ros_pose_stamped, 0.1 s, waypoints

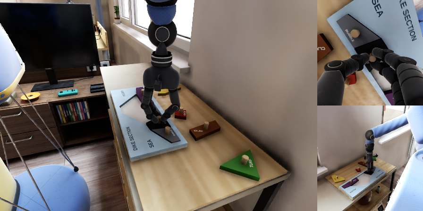R 599 -362 62, 0 0 -100, -80 60 0, 2, tips 0 -12 177, 15 13 179, -15 12 178. Camera 379 -801 388, 38 78 -50, 90 -43 1
pose: {position: {x: 0.5985, y: -0.3617, z: 0.0619}, orientation: {x: 0.445, y: -0.896, z: 0.001, w: 0.003}}
gripper: {position: 0.0024}
thumb: {thumb_x: 0.0000, thumb_y: -0.0124, thumb_z: 0.1772}
index: {index_x: 0.0152, index_y: 0.0135, index_z: 0.1789}
middle: {middle_x: -0.0152, middle_y: 0.0115, middle_z: 0.1783}

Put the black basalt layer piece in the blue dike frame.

pose: {position: {x: 0.5980, y: -0.3629, z: 0.0606}, orientation: {x: 0.445, y: -0.896, z: 0.002, w: 0.003}}
gripper: {position: 0.0005}
thumb: {thumb_x: 0.0000, thumb_y: -0.0088, thumb_z: 0.1754}
index: {index_x: 0.0152, index_y: 0.0101, index_z: 0.1778}
middle: {middle_x: -0.0152, middle_y: 0.0088, middle_z: 0.1773}
